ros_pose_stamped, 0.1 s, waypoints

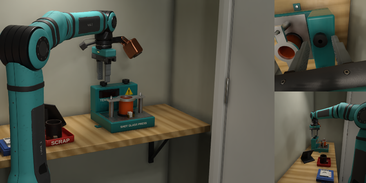R 596 -3 176, 0 0 -100, 58 82 0, 44. Camera -1045 -707 573, 92 31 -25, 33 -94 2
pose: {position: {x: 0.5960, y: -0.0031, z: 0.1756}, orientation: {x: -0.302, y: -0.953, z: -0.002, w: 0.000}}
gripper: {position: 0.0442}

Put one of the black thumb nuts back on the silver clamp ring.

pose: {position: {x: 0.5957, y: -0.0025, z: 0.1580}, orientation: {x: -0.301, y: -0.954, z: -0.002, w: -0.002}}
